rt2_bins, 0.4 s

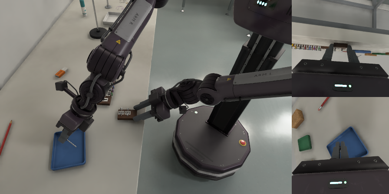R 791 -274 49, 58 -22 -78, -78 -41 -47, 2. L 551 -192 18, 56 -60 -57, 73 68 0, 39. Camera 843 102 583, -49 -43 -75, -68 74 2

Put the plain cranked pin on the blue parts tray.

0 126 127 127 128 128 128 248 128 128 128 128 128 128 185
